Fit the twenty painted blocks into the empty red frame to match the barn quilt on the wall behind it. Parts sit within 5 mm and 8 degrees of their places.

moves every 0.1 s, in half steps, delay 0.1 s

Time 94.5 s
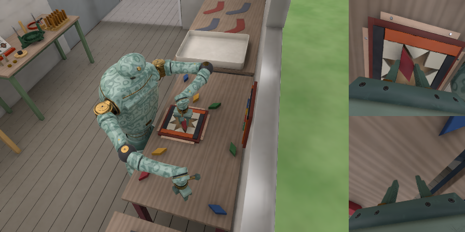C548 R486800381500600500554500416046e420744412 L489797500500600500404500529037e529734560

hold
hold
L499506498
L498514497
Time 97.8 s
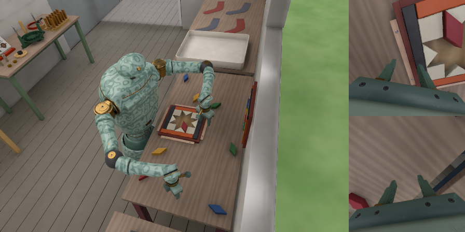C548 R474800385500600500554500416056e405745405 L524799502500600500431500572056e531742574

hold
hold
hold
B500498506
B500495518
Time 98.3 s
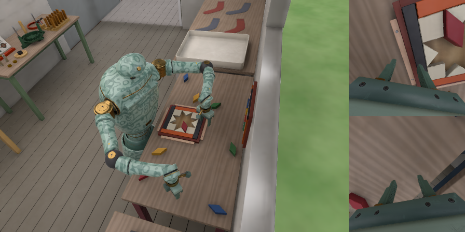C548 R474800384500600500554500416056e405745405 L524800502500600500431500572056e531742574

B500492531
B500489542
B501486552
B501483561
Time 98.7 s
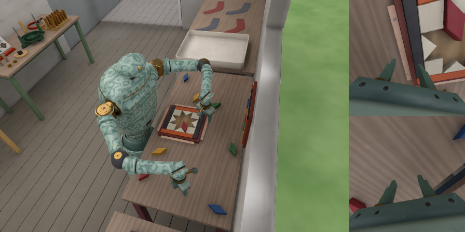C548 R486800389500600500561500421056e415745404 L525800511500600500425500566056e526742583

B501481568
B501480572
B502480574
B502480575
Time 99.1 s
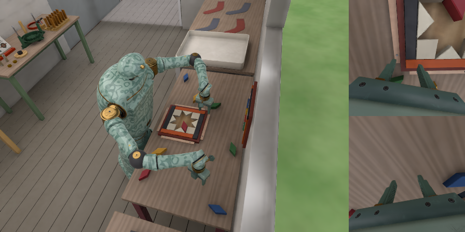C548 R511800404500600500576500435056e438745404 L524799530500600500413500550056e511742602

B501481573
B501482569
B501483562
B501485554
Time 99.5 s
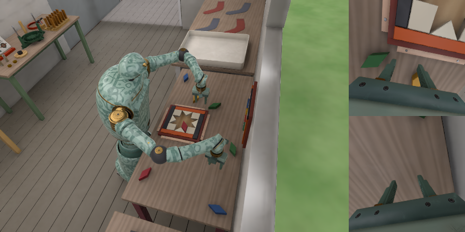C548 R534800426499600500588500453056e464745410 L519799552500600500404500529056e490743619

B501488544
B500491533
B500495521
hold
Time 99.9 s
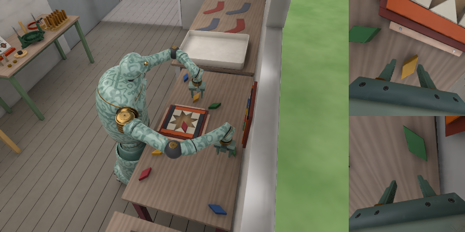C548 R547800442499600500594500466056e479745416 L514800565500600500401500516056e476743626

hold
hold
hold
hold
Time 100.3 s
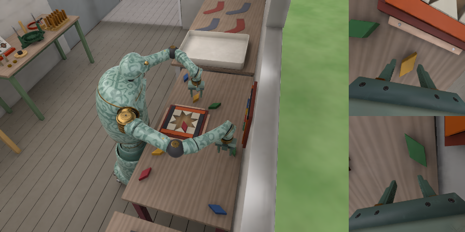C548 R548800443500600500595500467056e480745417 L513799566500600500401500514056e474742627

R501498502501506497460
R505498501501512495460
R512500505500522488460
R516500507498532485484
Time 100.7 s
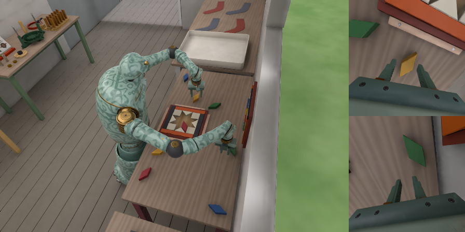C548 R549800444503600500592498461001e480745416 L513799566500600500401500514056e474742627

R521500508498542480500
R527498510500550477500
R530500512503556473500
R533502513505560469500
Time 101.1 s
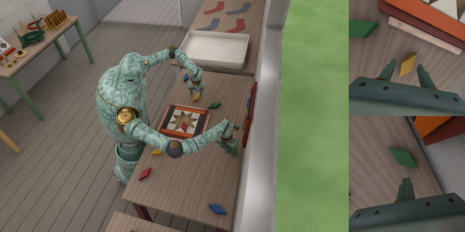C548 R553800445515599496576486436000e479745416 L513799566500600500401500514056e474742627

R536504514510564466500
R536504514514566464500
R536504514517562466500
R533506513519558470500
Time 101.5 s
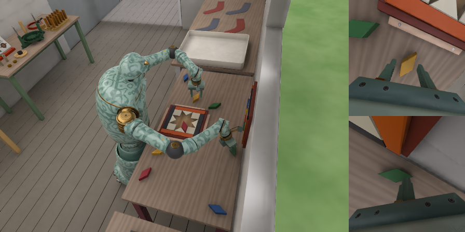C548 R561801448535593490533478408000e479746416 L513799566500600500401500514056e474742627

R530506512520554479500
R529504510523550488500e515500526
R524504509521540492500
R518502508516532495500
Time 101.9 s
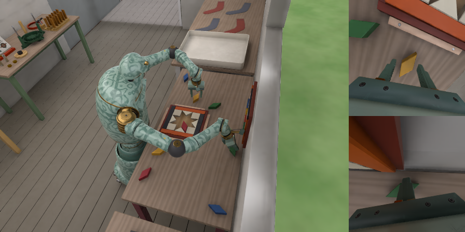C548 R568802451545589487489491401000e482748420 L513800566500600500401500514056e474743627

R512502505511522496500
R506502503507514496500
R503512501
R498520501
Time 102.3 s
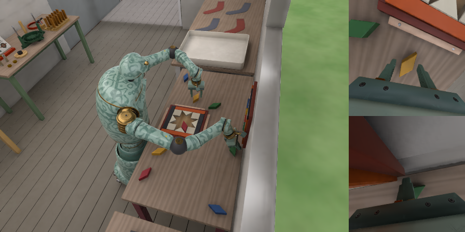C548 R572804452545588487470501405000e484749424 L513799566500600500401500514056e474743627

R486516504
R474506506
R459498510
R451498515501500502500
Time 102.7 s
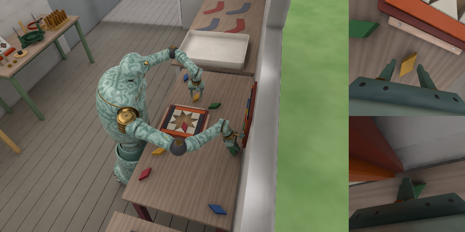C548 R568807453545588486470501405000e482750420 L513799566500600500401500514056e474743627

R456500512
R468498509
R484486505
R494474501
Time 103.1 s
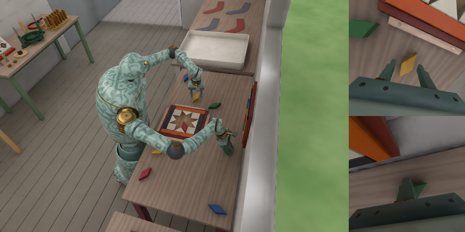C548 R560806455545588487470501405000e479750417 L513800566500600500401500514056e474743627

R498472501498494501500
R497478499495486503500
R495488499488476507500
R493494500483464510500
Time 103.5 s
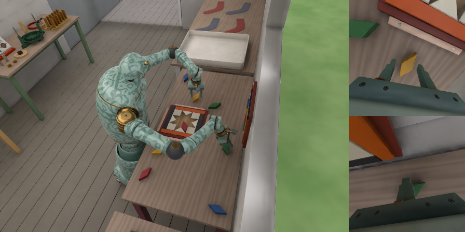C548 R559801455545589488475499403000e479748416 L513799566500600500401500514056e474743627

R490496503481452516500
R489494502479444519500
R487494501478436525500
R487496501480428528500
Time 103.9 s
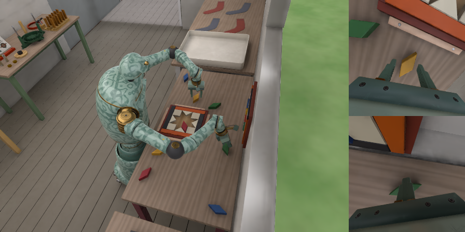C548 R558800456539592489510484402000e480746416 L513799566500600500401500514056e474743627

R487496501483426531500
R485494502486426531500
R487494501492428530500
R488494500497432530500
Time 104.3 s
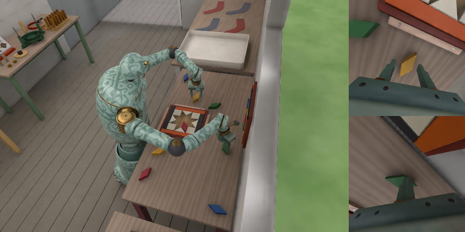C548 R555800456522597494564481426000e482745420 L513799566500600500401500514056e474743627

R489496502501442525500
R491496501502454520500
R493496500501468513500
R496498500501480509500
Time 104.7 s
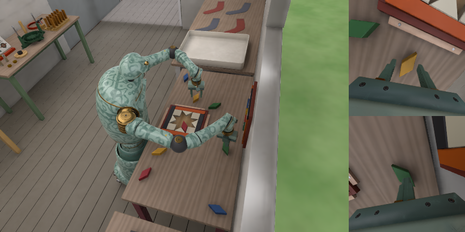C548 R552799456503600501593498464000e485745426 L513800566500600500401500514056e474743627

R498498501500490504500
hold
hold
hold
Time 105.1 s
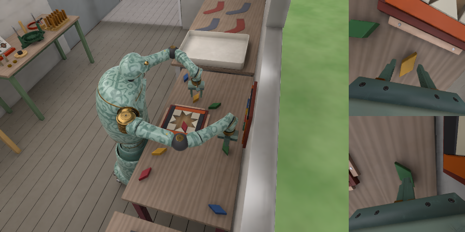C548 R552799456500600501596501471000e486745427 L513799566500600500401500514056e474743627

R497498499500500500540
R497498499500500500540
R499500498500500500540
R500500500500500500522
hold
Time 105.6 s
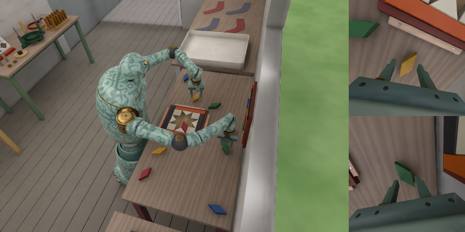C548 R552799456500600501596501471055e486746427 L513799566500600500401500514056e474743627

hold
R497504499
R493516500499498498500e495502491
R492524498
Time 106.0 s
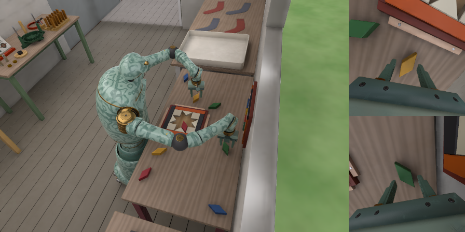C548 R552799456500600501596501471056e485746427 L513799566500600500401500514056e474743627

R495526499500498500500
R497524499
R498516501
R498506501
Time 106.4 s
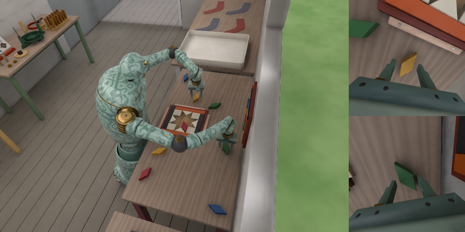C548 R551805456500600501596500472056e485748426 L513800566500600500401500514056e474742627

hold
hold
R500500500500500500476
hold
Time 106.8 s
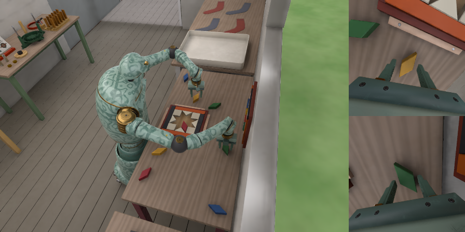C548 R551806456500600501596500472055e485748426 L513799566500600500401500514056e474742627

hold
hold
R498490501
R498478501502500499494
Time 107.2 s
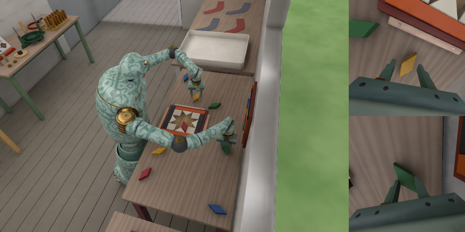C548 R551806456500600501596500472037e485748426 L513800566500600500401500514056e474742627

R494464501
R485452506500504500500
R469450518498510501500
R451454531500516500500
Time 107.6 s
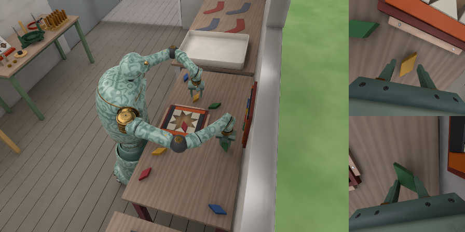C548 R548796458501600501595500469037e484744423 L513800566500600500401500514056e474742627

R432466543500522500500
R413482554501526502500
R402494563501530502500
R395498567501534502500
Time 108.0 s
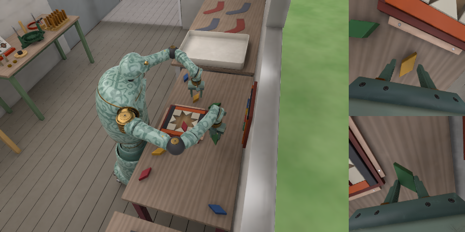C548 R533792468502600500589499454037e481740417 L513800566500600500401500514056e474742627

R391498567502534503500
R391500567502534503500
R392500569499534503500
R392500569499534503500
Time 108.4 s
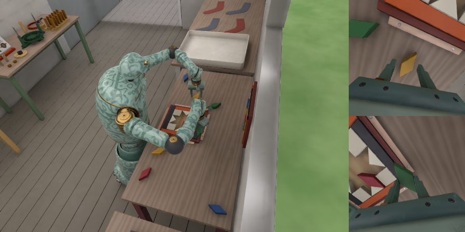C548 R510792482501600500574499433037e480735415 L513799566500600500401500514056e474742627

R395500567501532502500
R403500560501530502500
R417504552501526502500
R432510543501522502500
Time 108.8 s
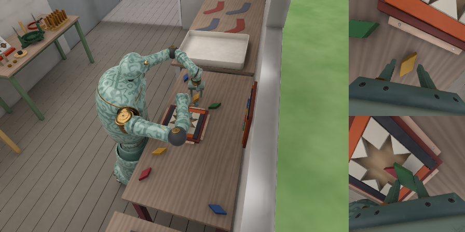C548 R487792497501600499554499416037e485728426 L513799566500600500401500514056e474742627

R449512532501516502500
R467510522501510502500
R479506512501506502500
R490502506
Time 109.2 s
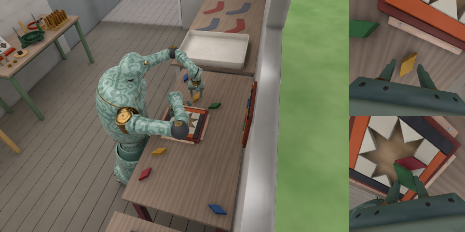C548 R479794502500600500547500412037e487727431 L513799566500600500401500514056e474742627

R495500503
hold
hold
hold
R501508502501502497500 L496506509499498498500
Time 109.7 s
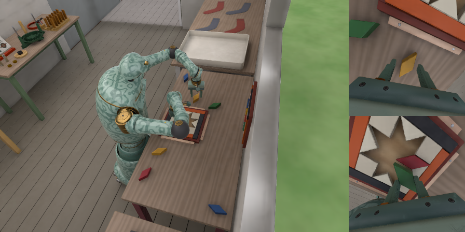C548 R479795503500600500546500411037e487727432 L513799566500600500401500514056e474742627

R500516504 L493512516499496498500
R500518504 L495520515499496498500
R501516502 L496524509
R500518500 L498522504
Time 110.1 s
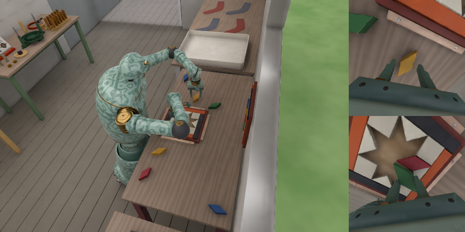C548 R479797504501600500546500411037e488729433 L513802569501600499401501512056e472744629

R498518501 L498514501
R497518499 L498508501
R499516498
R499512498 L500498500
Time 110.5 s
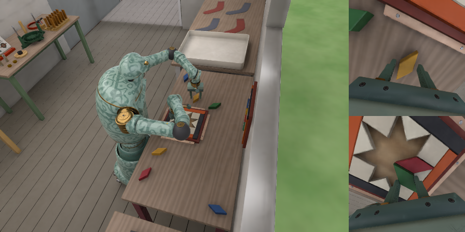C548 R479802504501600500546500411037e488732433 L512806569501600499401501512056e472746630

R498506501
R498502501
hold
hold
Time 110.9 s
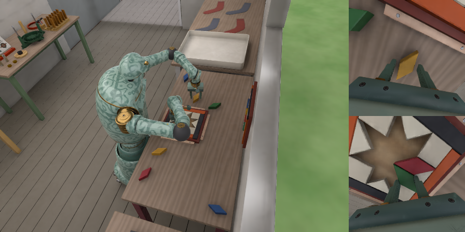C548 R479804504501600500546500411037e488734433 L513806569501600499401501512056e472746630

R500500500500500500519 L497498499500500500475
hold
R497498499 L500500500
R497498499
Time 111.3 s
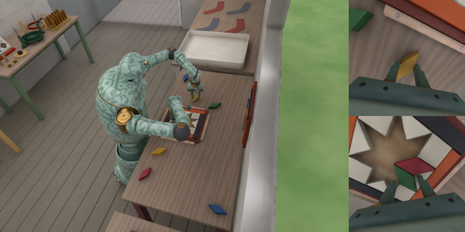C548 R479804504501600500546500411056e488734433 L512806569501600499401501512037e472746630

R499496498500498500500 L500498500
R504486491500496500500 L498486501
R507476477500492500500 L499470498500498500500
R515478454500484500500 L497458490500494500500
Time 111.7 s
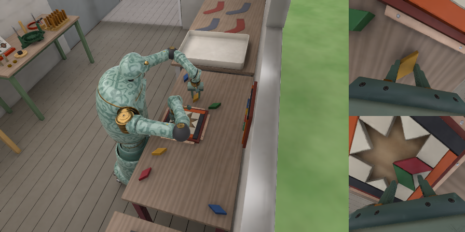C548 R480802502501600500548500412056e488733432 L513804569501600499401501511037e472746630

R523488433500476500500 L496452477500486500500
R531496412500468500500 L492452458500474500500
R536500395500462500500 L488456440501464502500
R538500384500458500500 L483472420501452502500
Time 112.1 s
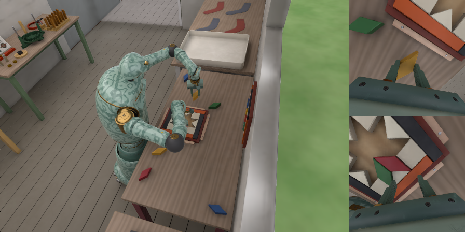C548 R485799486501600501565500424056e480733417 L511794563501600499400501496037e474739627

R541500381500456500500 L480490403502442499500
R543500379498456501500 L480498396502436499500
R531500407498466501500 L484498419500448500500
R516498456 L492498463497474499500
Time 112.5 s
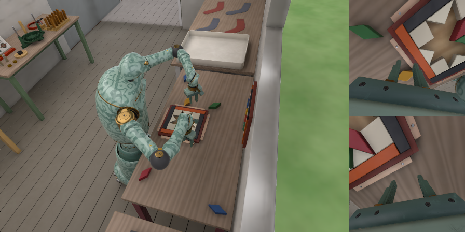C548 R494800460500600501585501448056e462737397 L507792542500600501411501455031e483731612

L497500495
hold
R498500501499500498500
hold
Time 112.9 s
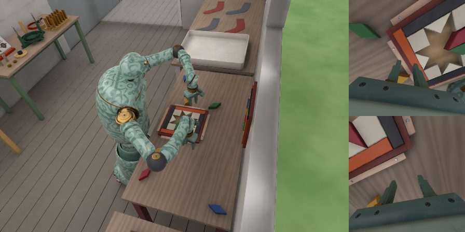C548 R495799457500600501587500451056e459738394 L506792539501600500414501449031e485730609

hold
hold
R502498492500496500500 L495502508500506500525
R507498477500492500500 L491504517500512500500
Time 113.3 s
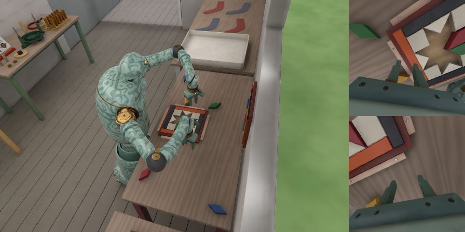C548 R495799457500600501588500452056e459738394 L506792540501600500413500450034e485730609

R514500457500486500500 L484508532500522500500
R522500438500478500500 L477512548500532500500
R528498418500470500500 L473516560501542502500
R532498402500464500500 L470518567501546502500
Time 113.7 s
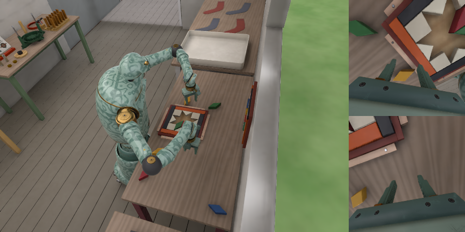C548 R499800446500600501593500464056e453739391 L503794548501600500405501468056e482733616

R538500391499460498500 L472516558500540500500
R540500388497458499500 L476512547500532500500
R539500386497458499500 L484508532501524502500
R541498385499458498500 L492506521501516502500
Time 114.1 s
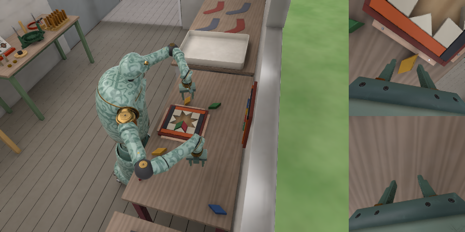C548 R508799419500600501600500498056e444740386 L497798561500600500400500498056e473738629

R542498387499458498500 L494502510
R542500387497458499500 L496500505500502500500
R541500385497458499500
R540498388497458499500 L498500501
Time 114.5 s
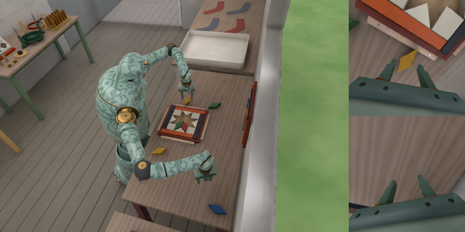C548 R516800397499600501597500526056e444741386 L497798562500600500400500502056e472739630

R538498396497462499500e539500519
R537498406499466498500
R530496422499472498500
R523498437497476499500 L500500500
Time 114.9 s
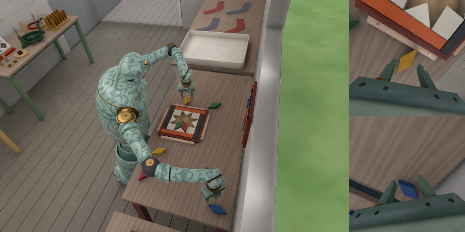C548 R525799373499600502585500553056e455742392 L497798562500600500400500501056e472739631

R517498458496484498500
R512498474496490498500
R508498486497494499500
R503498494
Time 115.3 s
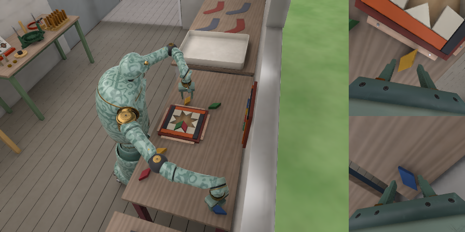C548 R527800366500600500580500560056e460743395 L497798562500600500400500501056e472739631

hold
hold
hold
L500498500501502509500
L499500498499502522500
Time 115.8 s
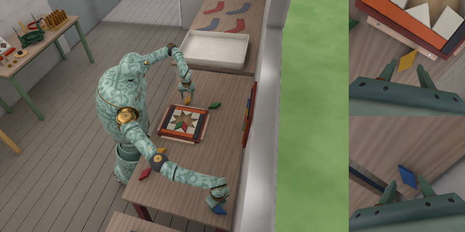C548 R527799366500600500580500561056e461743396 L497798562500600500400500501056e472739631

L499504498499500538500
L499506498500500547500
L501506497500502539500
L499508498500502528500
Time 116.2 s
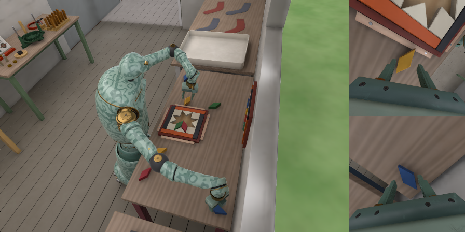C548 R527800366500600500580500560056e461743396 L497799562471596500404471502056e477739624

L497506499500500516500
L498506501
L500512500
L500520500500500500500
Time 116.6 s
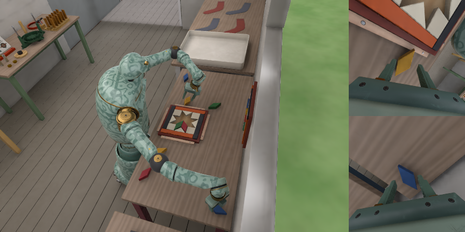C548 R527799366500600500580500560056e461743396 L497801562461592500408461503056e479740621

L498518501
L498512501
hold
hold
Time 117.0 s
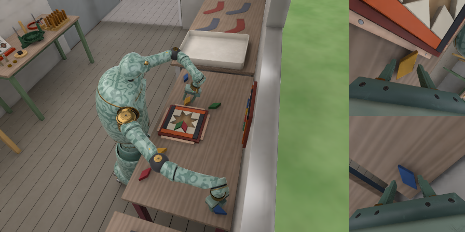C548 R527799366500600500580500560056e461743396 L497805562461592500408461503056e479742621

hold
L500500500500500500475
hold
hold
hold
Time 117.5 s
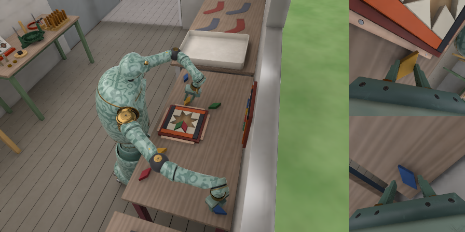C548 R527799366500600500580500560056e461743396 L497805562461592500408461503037e479742621

L498492501
L498478501
L500464496499496498500
L499454487501492497500
